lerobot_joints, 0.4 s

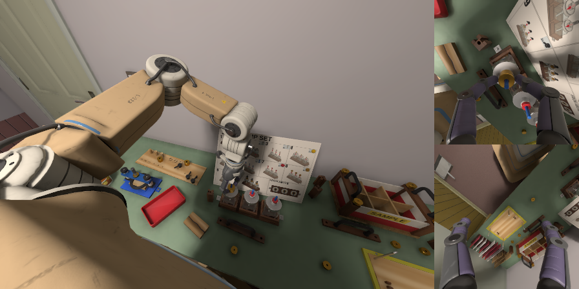R joints 158 46 -124 129 -78 44 104, 282 -316 355, 0 0 -100, 50 87 0, 126, tips 0 -74 146, 0 74 147. L joints 103 23 -115 107 -68 3 -17, 367 195 120, 0 1 -100, 98 -18 0, 29, tips 0 23 145, 0 -23 146. Torso joints 465. Base. Head 38 42. Camera 90 50 621, 59 45 -67, 61 -79 0
{"right_j1.pos": 157.6, "right_j2.pos": 46.0, "right_j3.pos": -123.7, "right_j4.pos": 128.7, "right_j5.pos": -78.3, "right_j6.pos": 43.8, "right_j7.pos": 103.8, "right_grip.pos": 100, "right_thumb_x.pos": 0.0, "right_thumb_y.pos": -74.4, "right_thumb_z.pos": 146.1, "right_index_x.pos": 0.0, "right_index_y.pos": 73.7, "right_index_z.pos": 146.7, "left_j1.pos": 102.7, "left_j2.pos": 22.7, "left_j3.pos": -114.6, "left_j4.pos": 107.1, "left_j5.pos": -68.3, "left_j6.pos": 3.3, "left_j7.pos": -17.3, "left_grip.pos": 23, "left_thumb_x.pos": 0.0, "left_thumb_y.pos": 22.9, "left_thumb_z.pos": 145.0, "left_index_x.pos": 0.0, "left_index_y.pos": -22.6, "left_index_z.pos": 145.9, "t1.pos": 464.6, "forward.pos": 0.0, "left.pos": 0.0, "turn_left.pos": 0.0, "pan.pos": 37.6, "tilt.pos": 42.1}

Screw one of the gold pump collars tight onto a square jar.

{"right_j1.pos": 157.0, "right_j2.pos": 46.1, "right_j3.pos": -123.8, "right_j4.pos": 129.1, "right_j5.pos": -77.9, "right_j6.pos": 43.1, "right_j7.pos": 104.3, "right_grip.pos": 100, "right_thumb_x.pos": 0.0, "right_thumb_y.pos": -74.4, "right_thumb_z.pos": 146.1, "right_index_x.pos": 0.0, "right_index_y.pos": 73.6, "right_index_z.pos": 146.8, "left_j1.pos": 100.1, "left_j2.pos": 23.6, "left_j3.pos": -111.9, "left_j4.pos": 106.1, "left_j5.pos": -70.3, "left_j6.pos": 2.4, "left_j7.pos": 33.9, "left_grip.pos": 22, "left_thumb_x.pos": 0.0, "left_thumb_y.pos": 23.6, "left_thumb_z.pos": 144.9, "left_index_x.pos": 0.0, "left_index_y.pos": -22.1, "left_index_z.pos": 145.7, "t1.pos": 468.4, "forward.pos": 0.0, "left.pos": 0.0, "turn_left.pos": 0.0, "pan.pos": 37.6, "tilt.pos": 42.1}
